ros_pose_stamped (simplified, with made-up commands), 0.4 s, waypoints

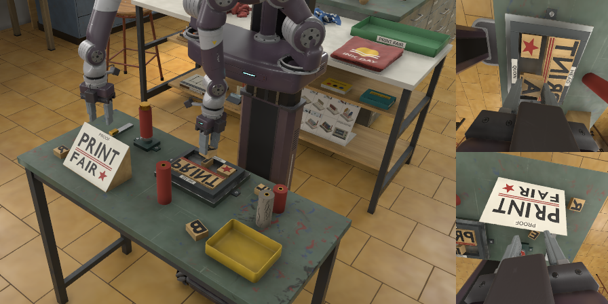R 451 -288 172, -1 1 -100, 32 -95 -1, 49. L 274 15 102, 5 -3 -100, 100 -8 5, 41. Base. Camera 1274 763 937, -69 -46 -56, -59 81 5
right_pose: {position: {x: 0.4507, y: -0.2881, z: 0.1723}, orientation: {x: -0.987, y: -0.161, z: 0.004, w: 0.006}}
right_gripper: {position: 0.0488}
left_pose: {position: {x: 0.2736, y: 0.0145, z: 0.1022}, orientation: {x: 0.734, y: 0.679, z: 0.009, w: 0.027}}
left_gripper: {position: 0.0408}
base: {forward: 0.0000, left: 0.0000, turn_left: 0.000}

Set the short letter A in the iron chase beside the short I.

right_pose: {position: {x: 0.5024, y: -0.3944, z: 0.1280}, orientation: {x: -1.000, y: 0.000, z: 0.002, w: 0.002}}
left_pose: {position: {x: 0.2653, y: -0.0306, z: 0.0838}, orientation: {x: 0.709, y: 0.705, z: 0.002, w: 0.003}}
left_gripper: {position: 0.0012}
base: {forward: 0.0002, left: -0.0001, turn_left: 0.000}
